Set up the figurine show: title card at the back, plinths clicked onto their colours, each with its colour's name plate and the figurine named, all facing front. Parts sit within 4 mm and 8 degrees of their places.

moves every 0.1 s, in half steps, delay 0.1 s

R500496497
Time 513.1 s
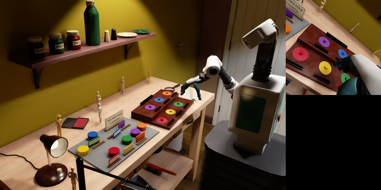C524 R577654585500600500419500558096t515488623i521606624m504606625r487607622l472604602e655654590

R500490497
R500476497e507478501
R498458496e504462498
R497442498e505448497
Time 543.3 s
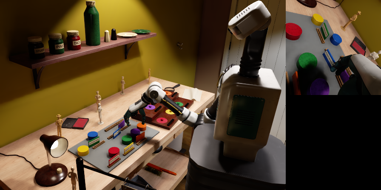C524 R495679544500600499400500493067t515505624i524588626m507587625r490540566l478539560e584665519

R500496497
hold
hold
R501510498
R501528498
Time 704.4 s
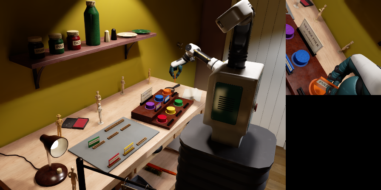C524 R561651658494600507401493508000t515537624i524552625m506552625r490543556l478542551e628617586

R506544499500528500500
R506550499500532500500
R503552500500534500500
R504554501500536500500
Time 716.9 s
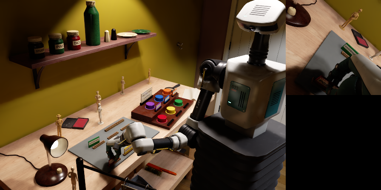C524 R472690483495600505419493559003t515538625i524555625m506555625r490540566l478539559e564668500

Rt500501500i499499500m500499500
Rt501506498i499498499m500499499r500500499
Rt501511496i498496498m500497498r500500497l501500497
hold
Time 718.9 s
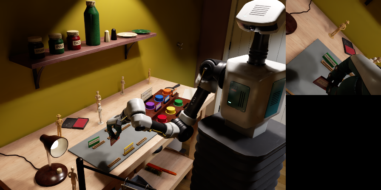C524 R472668498498600509414493550000t515539625i524553626m506554625r490542556l478541551e553666512

hold
R502494501
hold
hold
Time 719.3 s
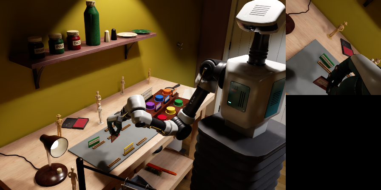C524 R472666499498599510413493550000t515539625i524553626m506554625r490542556l478541551e552666514

hold
hold
B498499500
B493498500
B486496501
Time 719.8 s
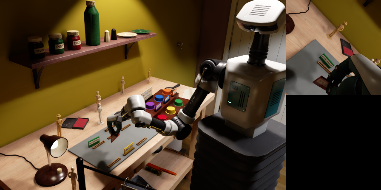C524 R472667499498599510413493550000t515539625i524553626m506554625r490542556l478541551e553666515

B478493501
B471491501
B464489500
B457487501
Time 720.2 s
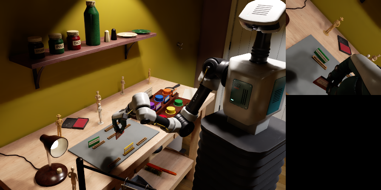C524 R480666509498600510413493549000t515539625i524553626m506554625r490542556l478541551e560666525

B452485501
B448484501
B444483501
B442482501
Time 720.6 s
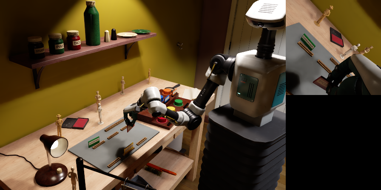C524 R494666527498599510413493549000t515539625i524553626m506554625r490542556l478541551e574666542

B440482501
B439481502
B439481502
B441481501
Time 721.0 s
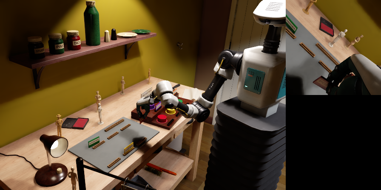C524 R510666547498600510413493549000t515539625i524553626m506554625r490542556l478541551e589666563

B443483501
B447484501
B450485501
B456486501
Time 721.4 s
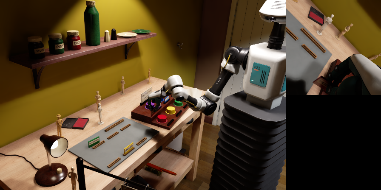C524 R524666567497600510413493549000t515539625i524553626m506554625r490542556l478541551e604666582

B461488501
B468490501
B475492501
B482494500
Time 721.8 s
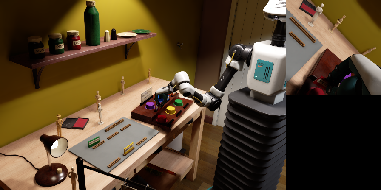C524 R533666578497600509413493548000t515539625i524553626m506554625r490542556l478541551e612666593

B489497500
hold
R501498496t500510497i498494498r500501499
hold
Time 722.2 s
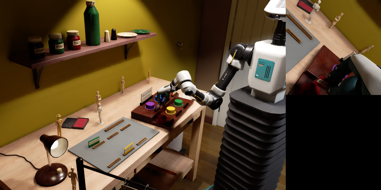C524 R535666580497600510413493548000t515539625i524553626m506554625r490542556l478541551e614666596

hold
hold
hold
hold
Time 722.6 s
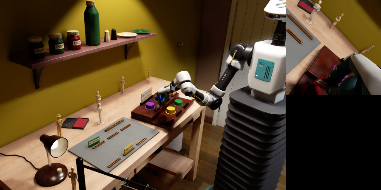C524 R535666580498600510413493548000t514539625i524553626m506554625r490543556l478541551e614666596

hold
hold
R502498494500504500500
R502498491501508498500
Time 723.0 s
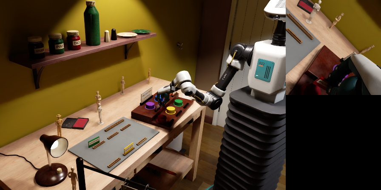C524 R535666580498600510413493549000t514539625i524553626m506554625r490543556l478541551e614666596

hold
R502496494
hold
hold
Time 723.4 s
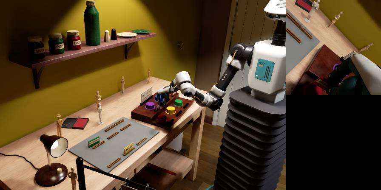C524 R535667579499599510414494551000t514539625i524553626m506554625r490543556l478541551e614665593

hold
B499500499
B498501495
B497501494
hold
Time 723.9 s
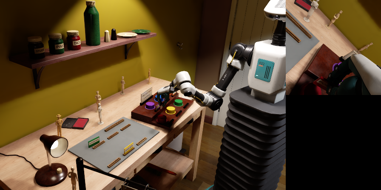C524 R535667581499599510415494552000t514539625i524553626m506554625r490543556l478541551e615665594

R503496500
hold
hold
hold
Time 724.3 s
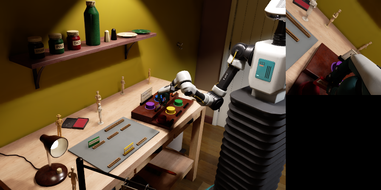C524 R536667581499599510415494552000t514539625i524553626m506554625r490543556l478541551e615665594

hold
hold
R515506491
R528520481
R548538469
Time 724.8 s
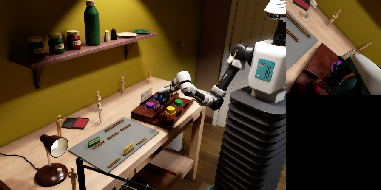C524 R537668580499599510415494552000t514539625i524553626m506554625r490543556l478541551e618666592

R558550462
R555556462
R542554472
R524542486
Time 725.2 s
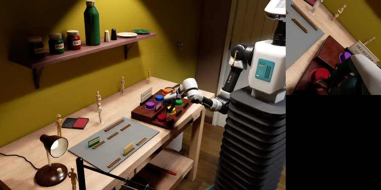C524 R546677573499599510415493552000t514539625i524553626m506554625r490543556l478541551e632670586

R509528495
hold
R501504498
hold
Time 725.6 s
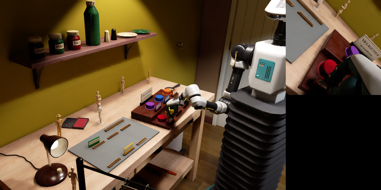C524 R548683573499599510415494552000t514539625i524553626m506554625r490543556l478541551e635670586

hold
hold
R501498498499502502500
R500502497
R500506497500502503500
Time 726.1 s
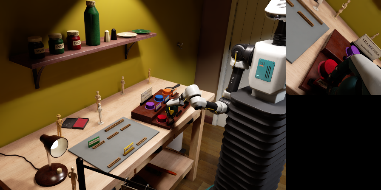C524 R548683572498600510415493553000t514539625i524553626m506554625r490543556l478541551e635670586

R502508497
R502506497
R499504494
R499502494497500500500
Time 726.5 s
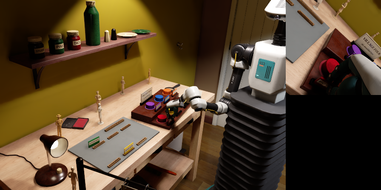C524 R548685572498599510416493553000t514539625i524553626m506554625r490543556l478541551e636670586

R500500497492500504500
R502502501491500505500
R503504502491500505500
R504504501
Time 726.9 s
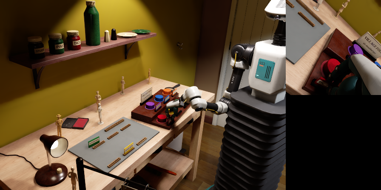C524 R548686572495600505416493554000t514539625i524553626m506554625r490543556l478541551e637671588

hold
Rt502511496
hold
hold
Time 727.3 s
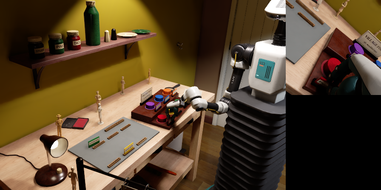C524 R548686572495600504416493554000t514539624i524553626m506554625r490543556l478541551e638671589

hold
hold
R500500497
hold
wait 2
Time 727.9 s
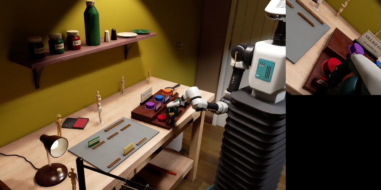C524 R548686572495600504416493554000t514539624i524553626m506554625r490543556l478541551e638671589

Rt501505499i499497499m500498499
Rt500499500i500499500m500499500
Rt500498500i500502500m500502500
Rt500496500i500505500m500504500
R501498498t501493500i500511501m500509500r500499502l500499502
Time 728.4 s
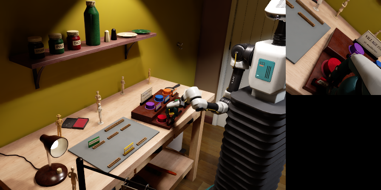C524 R548687572495600504416493554003t514537625i523554626m506555625r490543556l478541551e638671589

Rt501494500i500508500m500506500r500497503l500499504
Rt501497500r500498506l500499503
Ri500500499r500499504l501499505
hold
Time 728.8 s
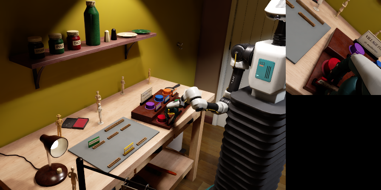C524 R548687572495600504416493554016t515531625i523563626m506562625r490540560l478540555e638671589

Rm501500500r500500502l501499504
Rr500500502l500500502
Rr500500502
R501490498r500500502l500500501
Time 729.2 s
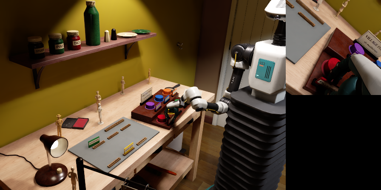C524 R548687572495600504416493554016t515531625i523562625m507562625r490540563l479539559e638671589

R501478498r500500502
R494456498500502500500r500500502
R485436496500504500500
R468424495500508503500
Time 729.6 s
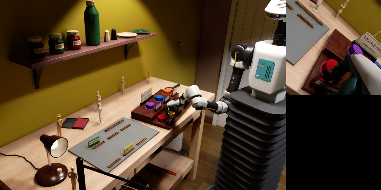C524 R547682572495600504416493554016t515531625i523562625m507562625r490540566l478539560e634670587

R455428495502508501500
R451440494500508500500
R461456495500506500500
R478472495
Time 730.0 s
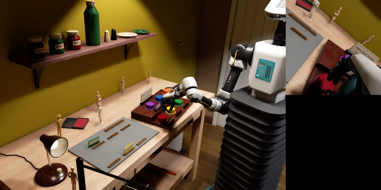C524 R539669571494600504419493559016t515531625i523562625m507562625r490540566l478539560e621666583

hold
hold
R503496500
hold
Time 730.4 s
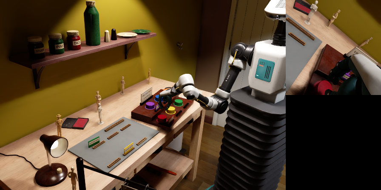C524 R537667571494600504420493559016t515531625i523562625m507562625r490540566l478539560e619666583

hold
R501498498
B501500500
B506502500
B513504500
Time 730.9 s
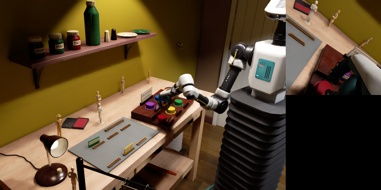C524 R536667571494600504420493559016t515531625i523562625m507562625r490540566l478539560e618665582

B519506500
B526508500
B532510500
B537512500
